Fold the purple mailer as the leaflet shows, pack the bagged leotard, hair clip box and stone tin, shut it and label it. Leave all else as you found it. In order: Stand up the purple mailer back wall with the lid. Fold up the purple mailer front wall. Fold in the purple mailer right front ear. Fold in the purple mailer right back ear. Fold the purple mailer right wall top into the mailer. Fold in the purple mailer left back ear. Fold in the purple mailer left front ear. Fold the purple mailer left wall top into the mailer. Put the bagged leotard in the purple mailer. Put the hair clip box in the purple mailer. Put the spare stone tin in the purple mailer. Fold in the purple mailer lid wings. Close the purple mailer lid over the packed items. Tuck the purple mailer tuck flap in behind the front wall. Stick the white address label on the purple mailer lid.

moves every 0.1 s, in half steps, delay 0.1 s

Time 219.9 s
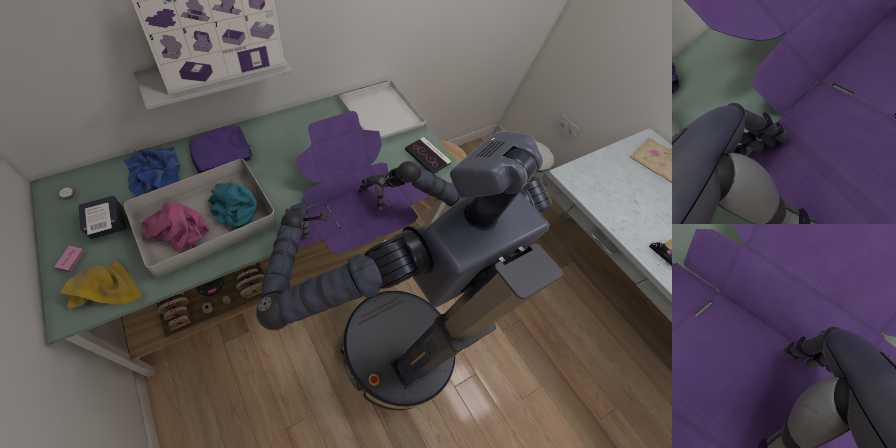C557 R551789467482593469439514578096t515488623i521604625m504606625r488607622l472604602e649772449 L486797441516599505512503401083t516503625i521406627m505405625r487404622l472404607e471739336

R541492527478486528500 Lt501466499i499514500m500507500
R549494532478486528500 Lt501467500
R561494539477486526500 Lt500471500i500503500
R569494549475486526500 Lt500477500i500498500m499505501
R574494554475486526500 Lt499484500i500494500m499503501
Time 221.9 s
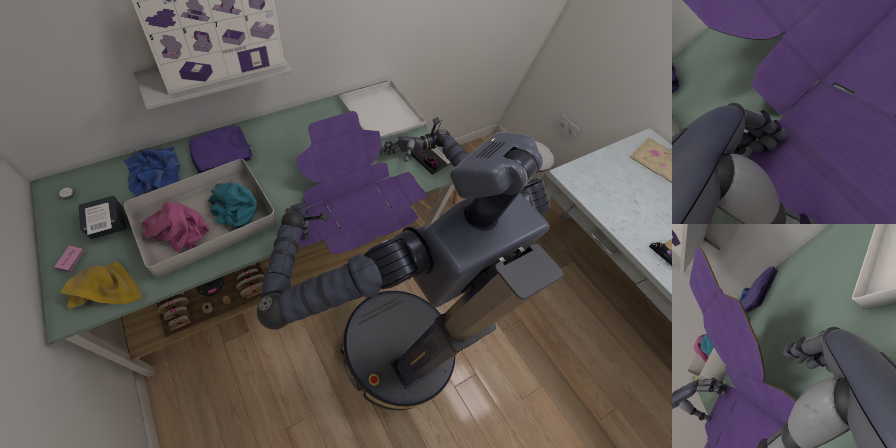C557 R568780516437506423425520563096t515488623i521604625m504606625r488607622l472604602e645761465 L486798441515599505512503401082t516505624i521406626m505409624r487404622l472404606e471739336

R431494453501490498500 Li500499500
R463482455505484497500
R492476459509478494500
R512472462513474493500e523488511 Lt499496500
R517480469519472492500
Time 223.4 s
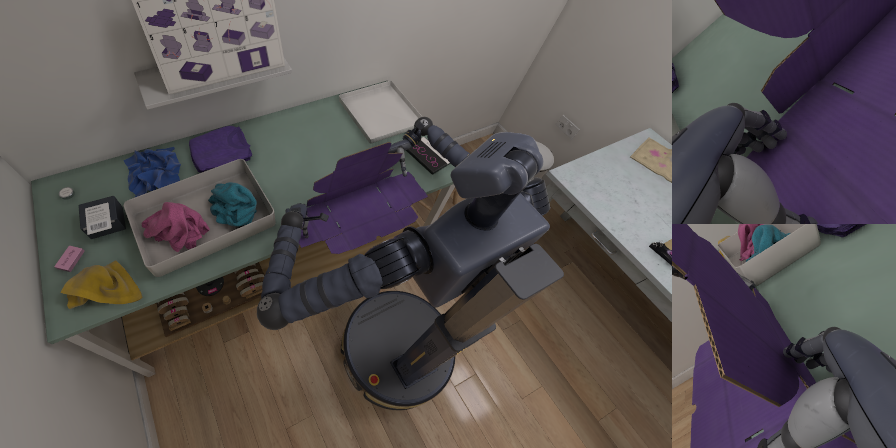C557 R567777490493558419402510516096t515488623i521605624m504606625r488607622l472604602e648755470 L486798441515599505512503401082t516504624i521405626m505409624r487404622l472404606e471739336

hold
hold
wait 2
Ri499500500
R493504504
R491506504
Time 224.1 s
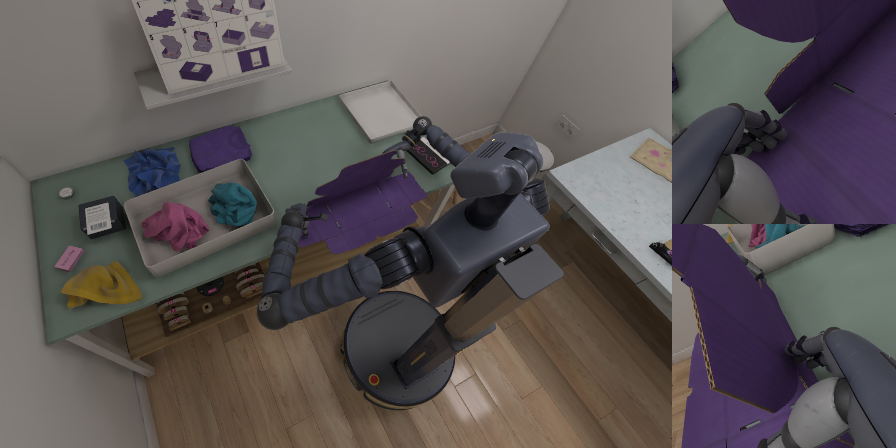C557 R567777489496561421401509512096t515488623i520607624m504606625r488607622l472604602e648755470 L486798441515599505512503401082t516504624i521405626m505408624r487404622l472404606e471739336

Ri500499500
Ri501499500
hold
hold
R497504497512492499500i501499501
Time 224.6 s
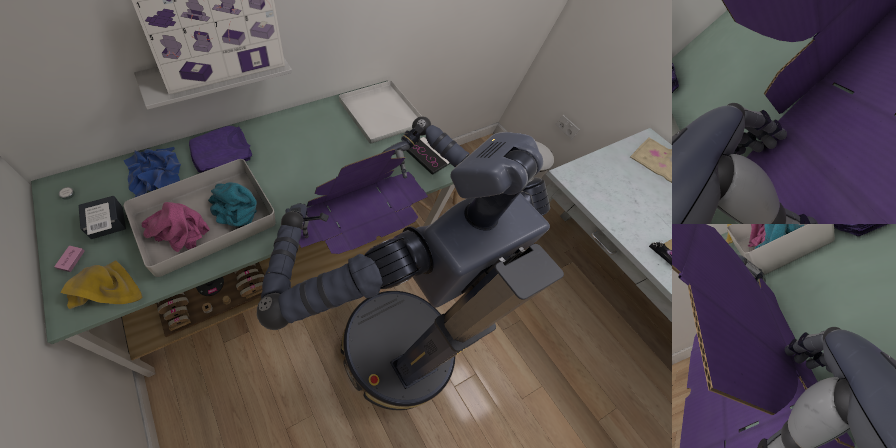C557 R567778489496561421401509512096t515488623i521607624m504606625r488607622l472604602e647755470 L486798441515599505512503401082t516504624i521405626m505409624r487404622l472404606e471739336

R499508488524482498500
R500510484528480497500i500498501
R500512484528480497500
R502514483528480497500
R502514483528480496500
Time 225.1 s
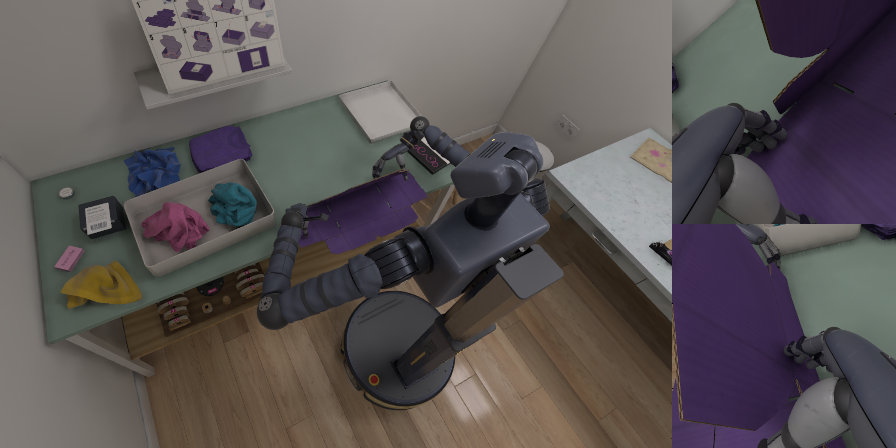C557 R568780485509579439400509497096t515488623i521606624m504606625r488607622l472604602e649755470 L486798441515599505512503401082t516504624i521405626m505409624r487404622l472404606e471739336

R499514486528480496500
R493514489527482494500
R488514491527482494500
R486514493525482492500
R489510496515488494500
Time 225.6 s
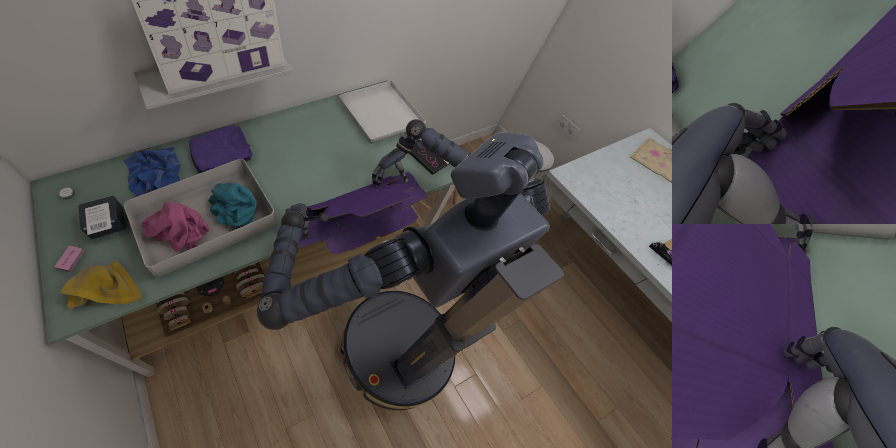C557 R568783482521591464403516483096t515488623i521604625m504606625r488607622l472604602e649753472 L486798441515599505512503401082t516504624i521405626m505408624r487404622l472404606e471739336

R493508497i500501499
Ri500502499
Ri500503499
hold
Ri501505498
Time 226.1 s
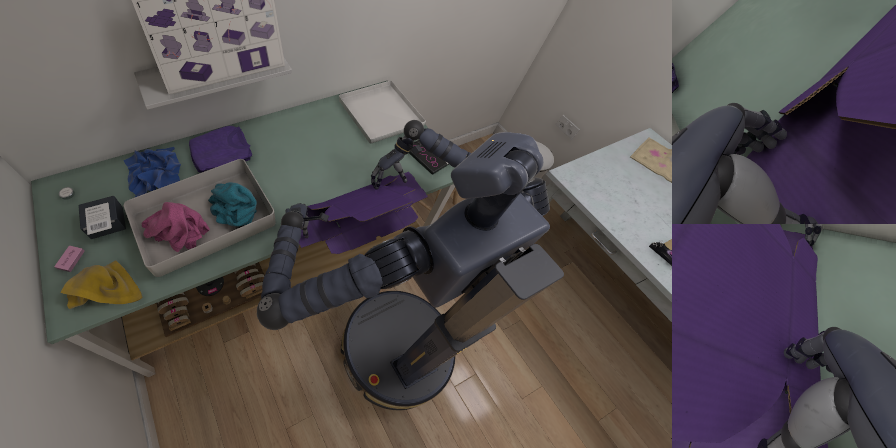C557 R568783482522592467403516482096t515488623i520604625m504606625r488607622l472604602e649753472 L486798441515599505512503401082t516504624i521405626m505408624r487404622l472404606e471739336

hold
R496508501
Ri501505498
hold
hold
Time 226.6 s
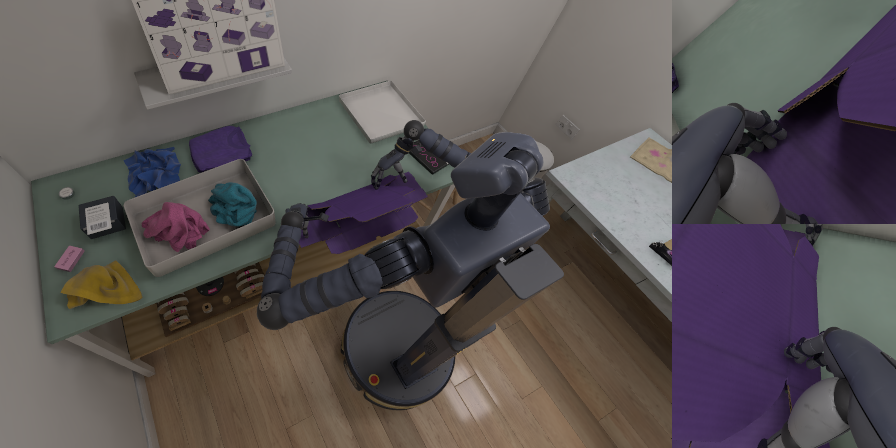C557 R568784482522592467403517482096t515488623i521604625m504606625r488607622l472604602e649753472 L486798441515599505512503401082t516504624i521405626m505408624r487404622l472404606e471739336

Ri501505498
R496510499i501506498
R495516497501498498500
R495520495505496497500
R496526493507496494500
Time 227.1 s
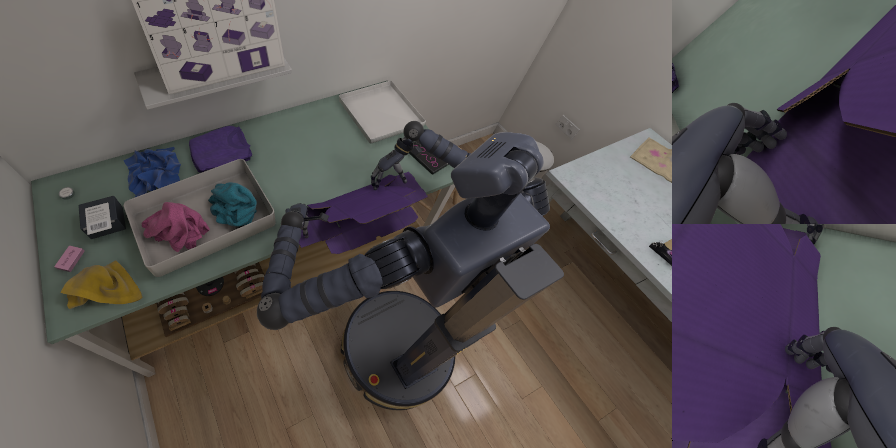C557 R568785482522593469403517481096t515488623i521609623m504606625r488607622l472604602e649753471 L486798441515599505512503401082t516504624i521405626m505408624r487404622l472404606e471739336

R498528492505496495500
Ri501500500m499502501
Ri501499500
Ri500498501m499503502
Ri500498501
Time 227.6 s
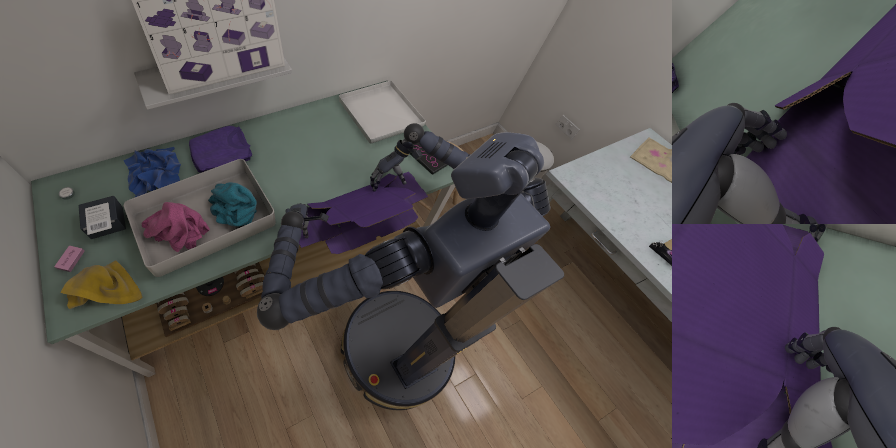C557 R567786482520594473403515481096t515488623i522609623m504606625r488607622l472604602e650754471 L486798441515599505512503401082t516504624i521405626m505408624r487404622l472404606e471739336

Ri500497501
hold
R501526494500496490500i499497501
R502534489502494491500m500503501
R502536489500494492500i499497501
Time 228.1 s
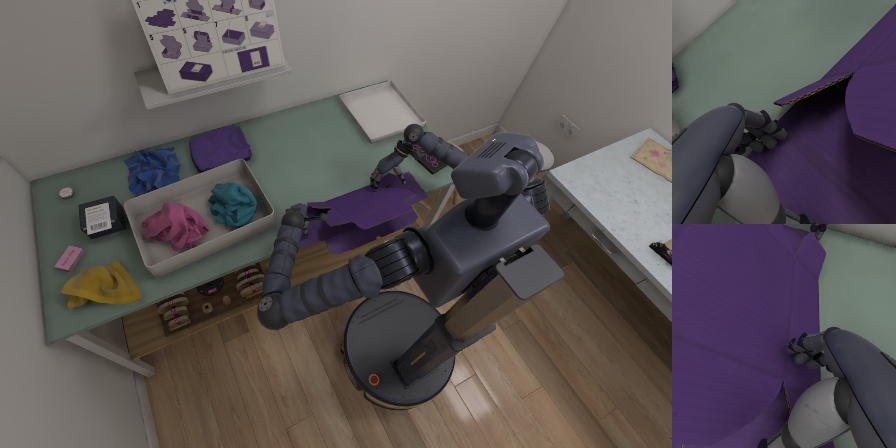C557 R567786481519595475403515480096t515488623i522607624m504604625r488607622l472604602e650754471 L486798441515599505512503401082t516504624i521405626m505408624r487404622l472404606e471739336

Ri499497501
R502534491497496486500m500505501
Ri500496501
Rm501506501
Rm501507501
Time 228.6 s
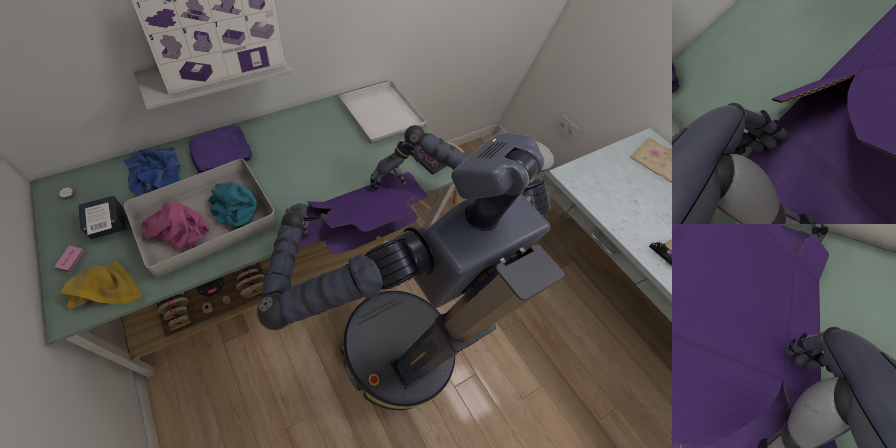C557 R567787481518595475403514480096t515488623i521606624m503604625r488607622l472604602e651755470 L486798441515599505512503401082t516504624i521405626m505408624r487404622l472404606e471739336

Rm501508501
Ri499495502
Ri499494502m501509500
Ri499494502
Ri499493502m500510500
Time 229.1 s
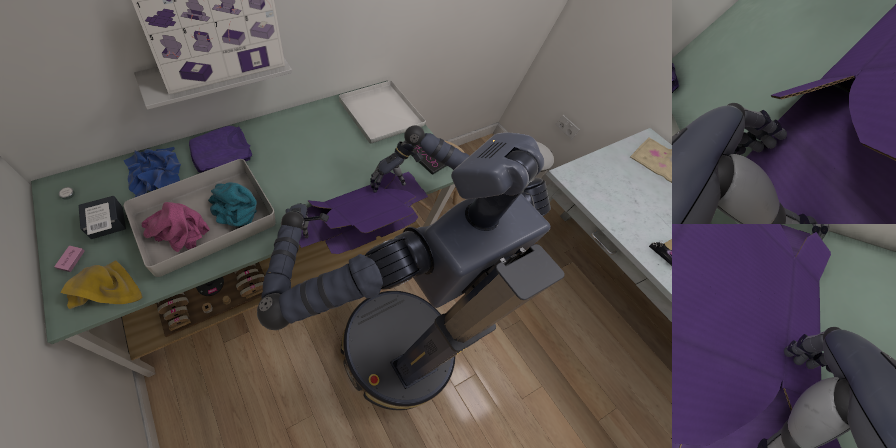C557 R567787481519595475403514480096t515488623i521605624m504604626r488607622l472604602e651755470 L486798441515599505512503401082t516504624i521405626m505408624r487404622l472404606e471739336

hold
Ri500493502m501510500
hold
Ri500492502m502506499
Ri500492502m502504499
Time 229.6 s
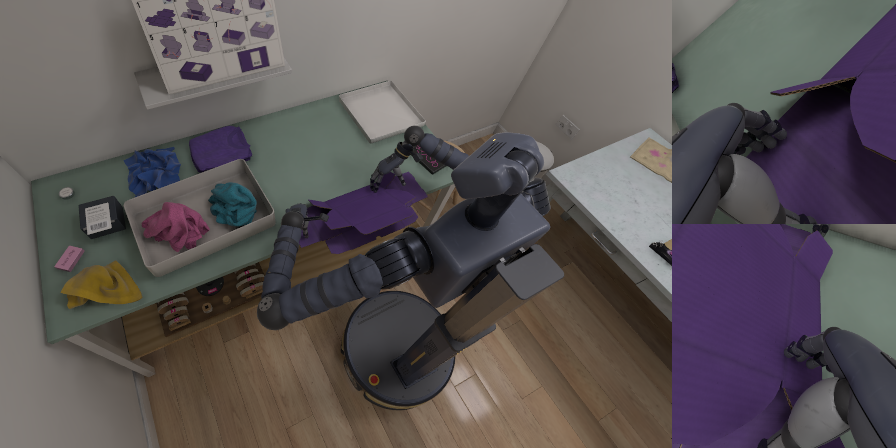C557 R567787481519595475403514480096t515488623i520604625m503612626r488607622l472604602e650755470 L486798441515599505512503401082t516504624i521405626m505408624r487404622l472404606e471739336

Rm502501499
Ri501492502m500495500
Ri502491502m499493500
hold
Rm499496501
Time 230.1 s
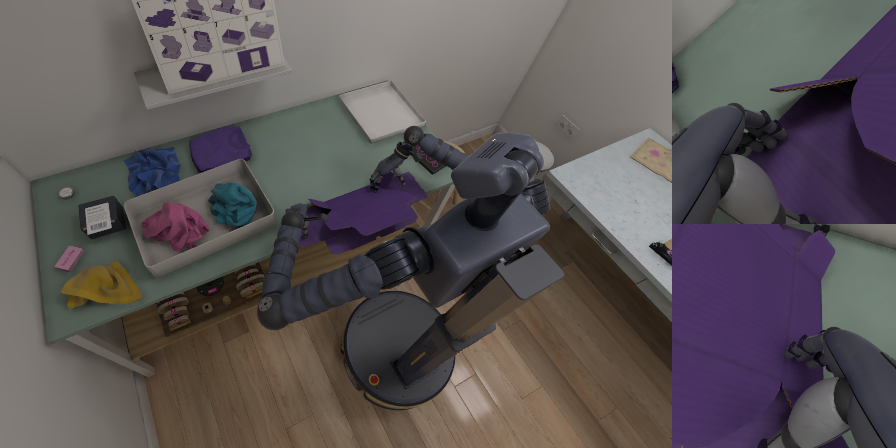C557 R567787481519595474403514480096t515488623i520603625m504608625r488607622l472604602e650755470 L486798441515599505512503401082t516504624i521405626m505408624r487404622l472404606e471739336

Ri502489503
Ri502488503m500498501
Rm500497501
hold
hold
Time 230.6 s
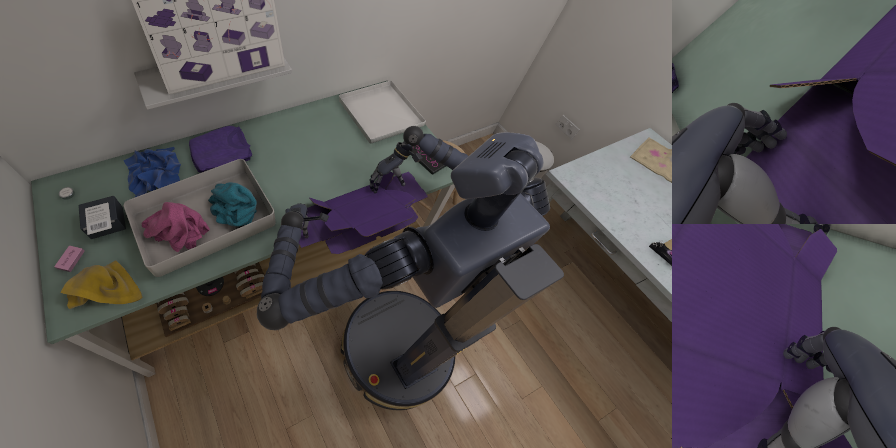C557 R567788481520595474403514480096t515488623i520602625m504607625r488607622l472604602e650755470 L486798441516599505512503401082t516504624i521405626m505408624r487404622l472404606e471739336

R505526495
R505530497i502489502
R505532497
R505532497
R505532497i501489503m498498501
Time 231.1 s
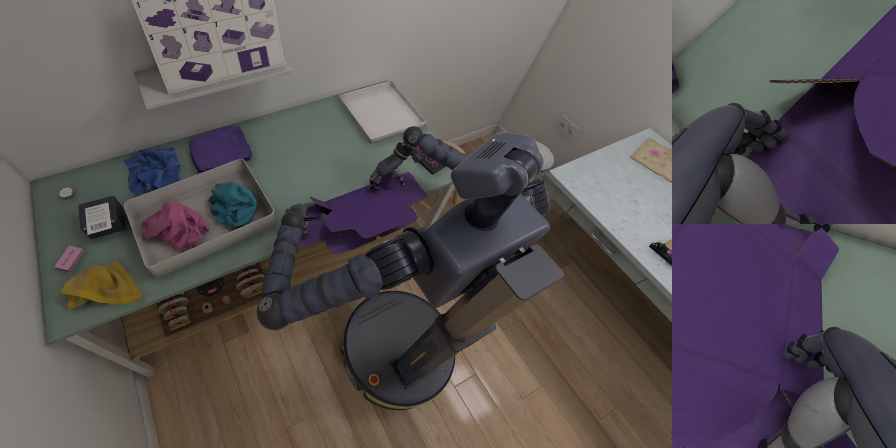C557 R566788481519595474403514480096t515488623i521601625m505606625r488607622l472604602e650755470 L486798441515599505512503401082t516504624i521405626m505408624r487404622l472404606e471739336

Ri501490502
hold
hold
Ri500489502m498499500
Ri500490502
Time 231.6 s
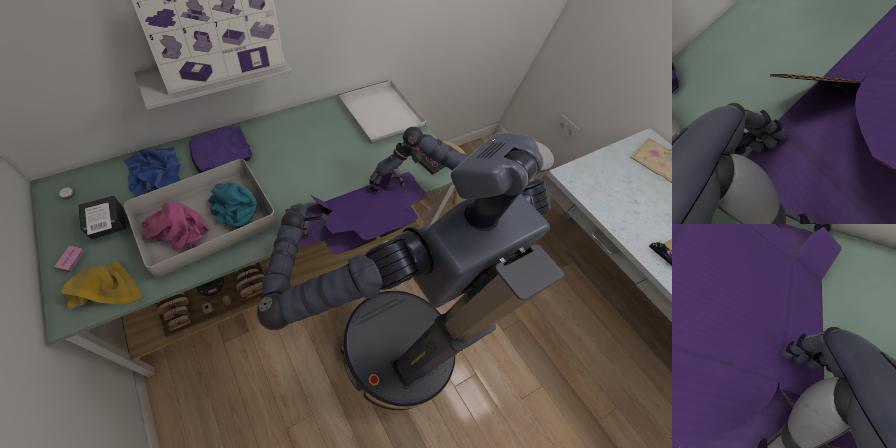C557 R566789481519595474403514479096t515488623i522601625m504606625r488607622l472604602e650755470 L486798441516599505512503401082t516504624i521405626m505408624r487404622l472404606e471739336

hold
Ri499490502m499500501
hold
hold
Rm500500501
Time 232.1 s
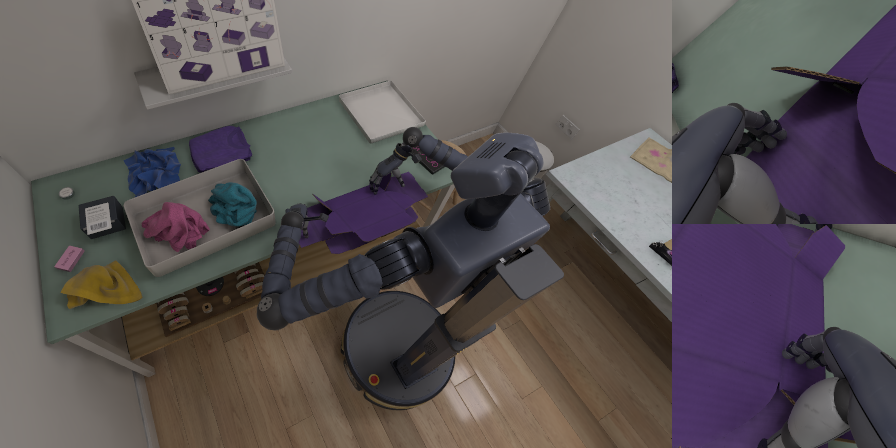C557 R567789481520595474403515479096t515488623i522601625m503606625r488607622l472604602e650755470 L486798441516599505512503401082t516504624i521405626m505408624r487404622l472404606e471739336

hold
Ri499491502
hold
Rm501500501
Ri499491502
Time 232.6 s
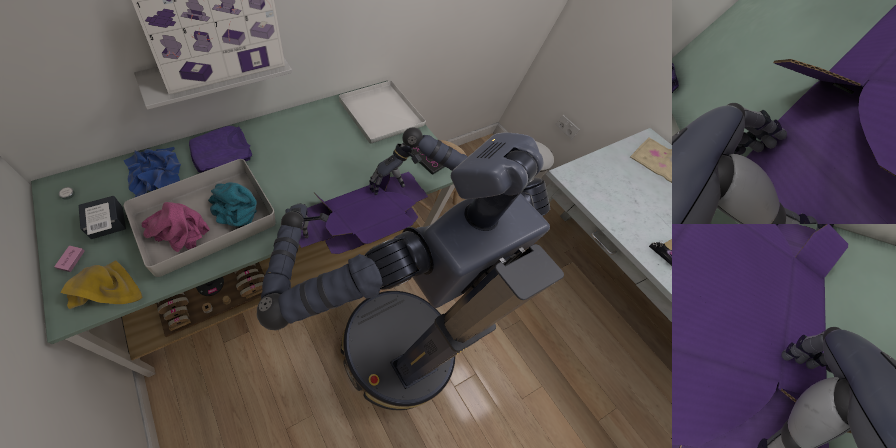C557 R567789481520595474403515479096t515488623i521599626m503606625r488607622l472604602e650755470 L486798441516599505512503401082t516504624i521405626m505408624r487404622l472404606e471739336

Ri498492502
hold
Ri499494501
Ri499496500
Ri499498500
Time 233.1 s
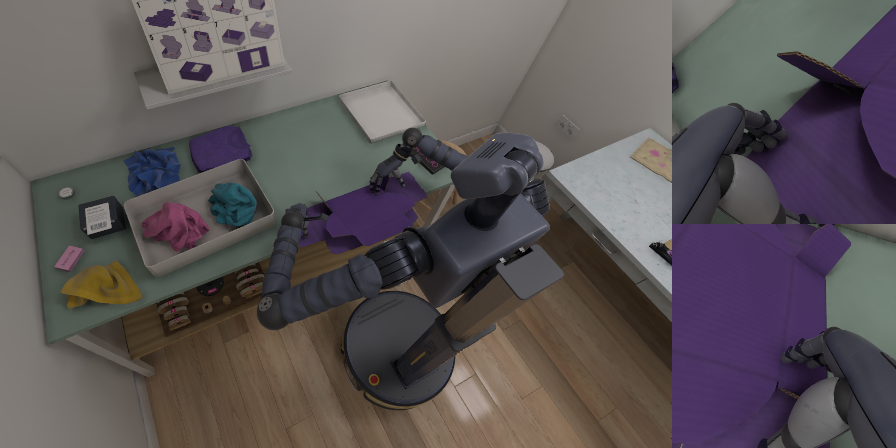C557 R567790481521594475404516479096t515488623i520596627m504607625r488607622l472604602e650755470 L486798441515599505512503401082t516504624i521405626m505408624r487404622l472404606e471739336

Ri500499500m501499502
hold
Ri500499500
Ri500506499m500498501
Ri501509498m500497501
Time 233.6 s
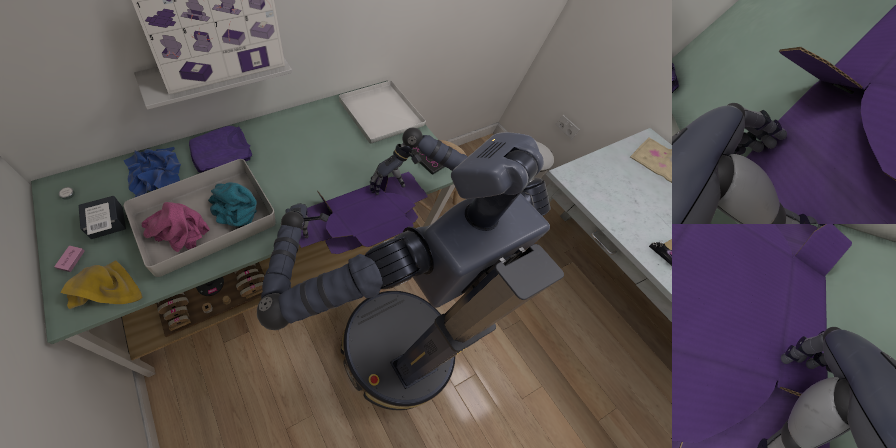C557 R567790481521594475404516479096t515488623i520597626m505608626r488607622l472604602e650755470 L486798441515599505512503401082t516504624i521405626m505408624r487404622l472404606e471739336

Ri501508498
hold
Ri500503499m500496501
hold
hold
Rm499496502
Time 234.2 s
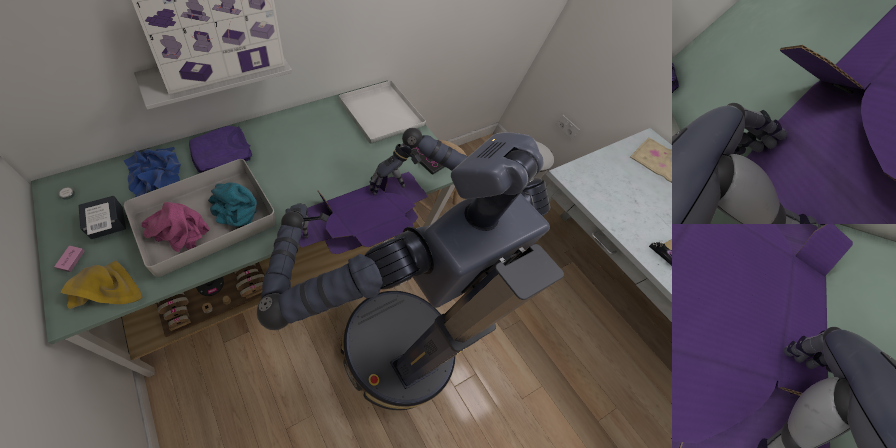C557 R567790481521594475404516479096t515488623i521606624m504608625r488607622l472604602e650755470 L486798441515599505512503401082t516504624i521405626m505408624r487404622l472404606e471739336

hold
Rm499495502
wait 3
Rm500495502
Rm500494502
hold
hold
R503502503494502493500
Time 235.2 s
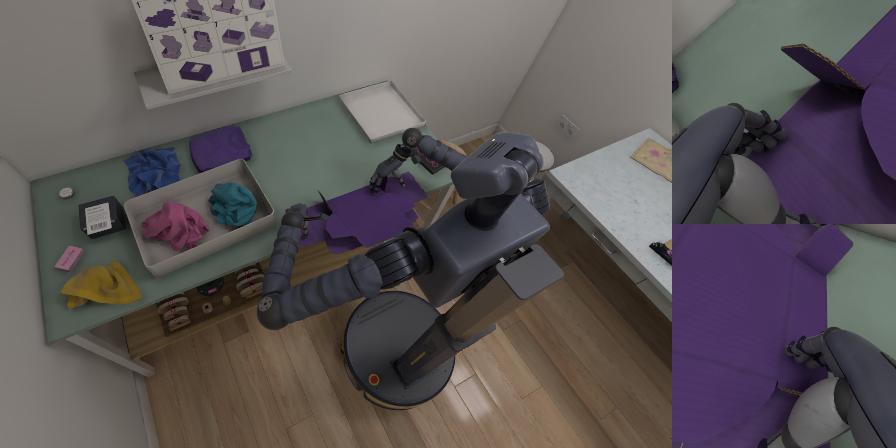C557 R567790481521594475404516479096t515488623i521606624m504607625r488607622l472604602e650755470 L486798441515599505512503401082t516504624i521405626m505408624r487404622l472404606e471739336

R504486509490504494500
R505474513485508495500
R506470515479512497500
R506476515475516500500
R503486514472520504500m501500499
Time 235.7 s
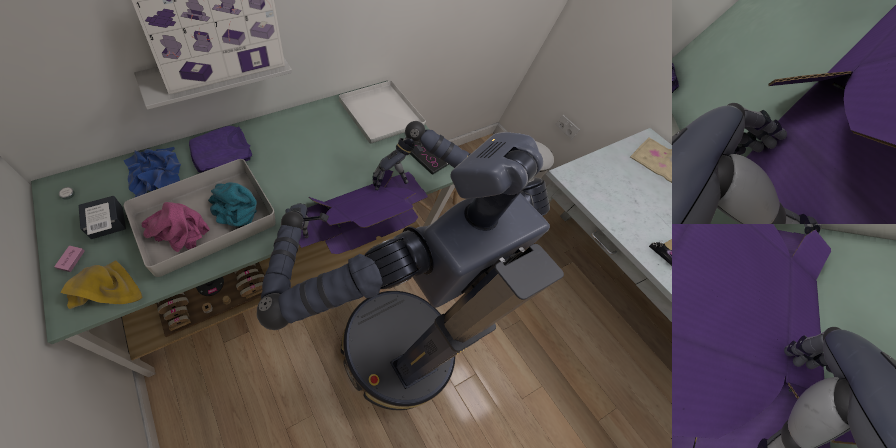C557 R569783482519589459402514486096t515488623i521606624m504602627r488607622l472604602e650754471 L486798441515599505512503401082t516504624i521405626m505408624r487404622l472404606e471739336

R500490516470520505500
R495488522470518503500m500502499
R489488525469516501500m500503499
R489488525469518501500
R490488527471520501500m500502500
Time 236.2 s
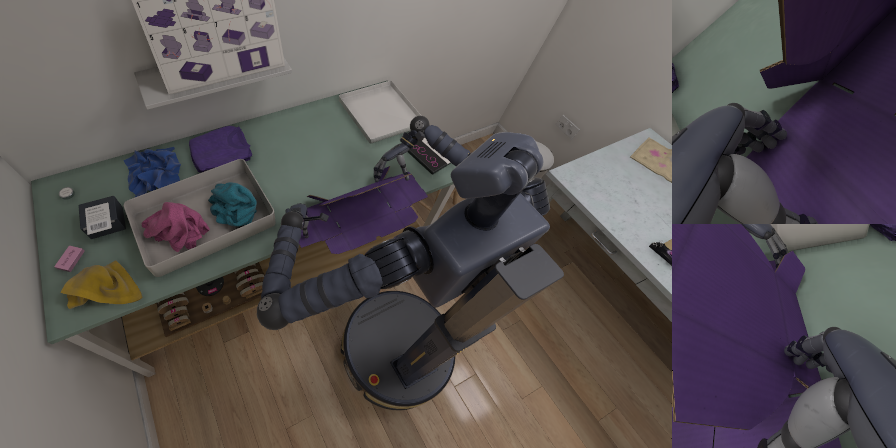C557 R568778486507574434400509500096t515488623i521606624m504605625r488607622l472604602e648754471 L486798441516599505512503401082t516504624i521405626m505408624r487404622l472404606e471739336

R492490529473522500500
R492490529474522502500m500501500
R490492529474524502500
R489492533473524498500
R488492538472522496500
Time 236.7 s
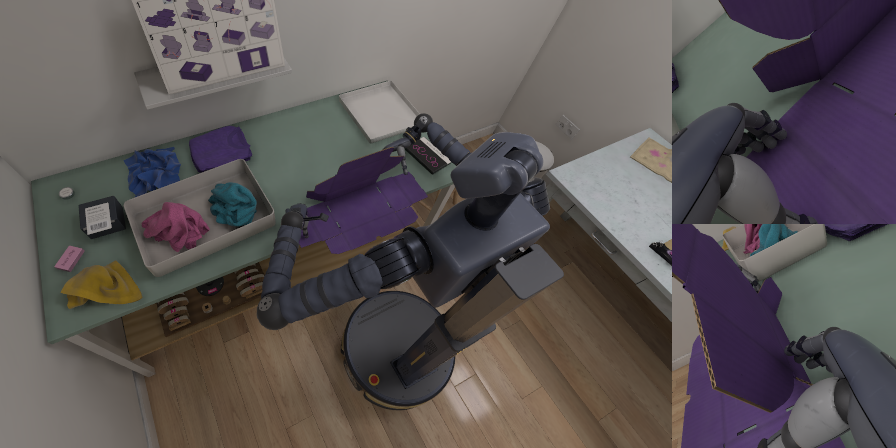C557 R567774493490555417402510519096t515488623i521606624m504606625r488607622l472604602e646754471 L486798441515599505512503401082t516504624i521405626m505408624r487404622l472404606e471739336

R489492542473520498500
R492496545472522503500
R495498550472522504500
R499502549476520504500
R500502533486512501500
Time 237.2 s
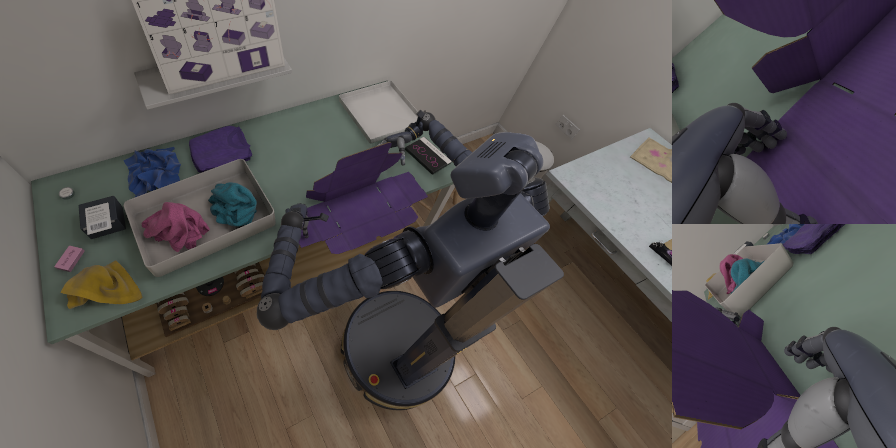C557 R565772505472533410407515534096t515488623i521606624m504606625r488607622l472604602e642752473 L486798441515599505512503401082t516504624i521405626m505408624r487404622l472404606e471739336

hold
R495504503
hold
hold
R530496532495514503500 L497510495501504498500t499493501i500504500m499499501r500503500l500502501
R567492558489528507500 L493484496501510498500t499486501i500508500m499503501r500504500l500503501
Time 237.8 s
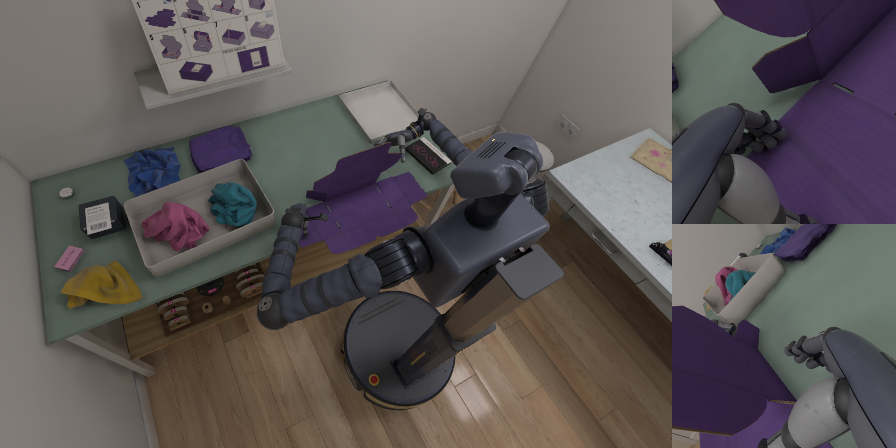C557 R566771506469531410408515536096t515488623i521606624m504606625r488607622l472604602e643752473 L486798441516599504512503401082t516503624i521405626m505408624r487404622l472404606e471739336

R584490560486534510500 L495462497504512499500t499480501i500511500m499507501
R585490539488532509500 L508448498504516501500t500481500i500510500m500506500r500502500
R582498489490528509500e592534447 L531460491502524501500t500492500i500503500m500502500
R574504439492522510500e613548414 L552478486500532502500t500506500i500497500m500499500r500502500l500502501
R571508416492520510500 L562488483499536504500t500520500i501487500m500491501r500496500l500498499
